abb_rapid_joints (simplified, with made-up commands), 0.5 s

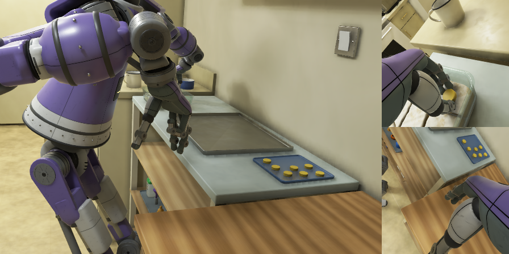R joints 139 118 -107 133 99 -88 -37, 236 -382 178, -15 -21 -97, 56 79 -26, 96, tips 15 -12 123, 23 106 124, 6 106 125, -10 40 66. L joints 78 90 -102 44 91 -80 125, 96 769 50, 1 0 -100, 98 -19 1, 19, tips 14 -28 125, 24 -62 125, 6 -61 125, -10 -41 60. Torso joints 478. Base. Camera 360 -1107 441, -8 95 -29, 99 11 7
T_ROB_R: MoveAbsJ [139.3,118.5,-107.4,132.9,99.2,-88.1,-37.0], v10, fine, tool0;
T_ROB_R: g_MoveTo 96.0;
T_ROB_R: Set_thumb [15.1,-12.2,123.0];
T_ROB_R: Set_index [23.3,105.6,124.3];
T_ROB_R: Set_middle [5.9,106.1,125.3];
T_ROB_R: Set_ring [-10.0,40.2,66.3];
T_ROB_L: MoveAbsJ [78.1,90.4,-101.6,43.6,90.9,-80.1,124.9], v10, fine, tool0;
T_ROB_L: g_MoveTo 18.7;
T_ROB_L: Set_thumb [14.3,-27.8,124.7];
T_ROB_L: Set_index [24.1,-62.0,125.3];
T_ROB_L: Set_middle [6.0,-61.0,125.2];
T_ROB_L: Set_ring [-9.8,-41.5,60.4];
Set_torso [477.6];
Set_base [0.0,0.0,0.0];

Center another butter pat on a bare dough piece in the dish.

T_ROB_R: Set_thumb [14.9,-11.9,123.1];
T_ROB_R: Set_index [22.6,105.6,124.3];
T_ROB_R: Set_middle [5.4,106.2,125.3];
T_ROB_R: Set_ring [-10.0,40.2,66.2];
T_ROB_L: MoveAbsJ [81.2,94.7,-96.3,50.2,83.7,-85.9,125.9], v60, fine, tool0;
T_ROB_L: g_MoveTo 32.5;
T_ROB_L: Set_thumb [14.2,-22.0,124.7];
T_ROB_L: Set_index [24.1,-69.9,125.3];
T_ROB_L: Set_middle [6.0,-69.4,125.1];
T_ROB_L: Set_ring [-9.8,-40.5,63.3];
